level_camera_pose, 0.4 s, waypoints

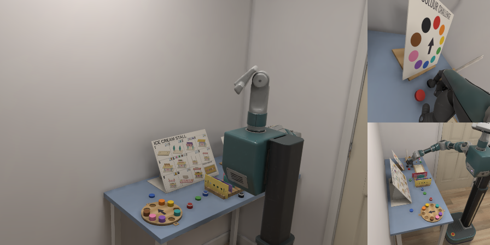R 408 859 1992, 1 100 0, 33 -1 94, 26, tips 16 18 107, 16 75 108, 6 44 74, -10 40 66, -21 39 60. Base. Camera 910, 1 28 96, 100 -4 0
R602715748501600500533499594026t500500500i500500500m500500500r500500500l500500500 B500500500

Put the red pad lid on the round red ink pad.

R603721749501600501539499592026
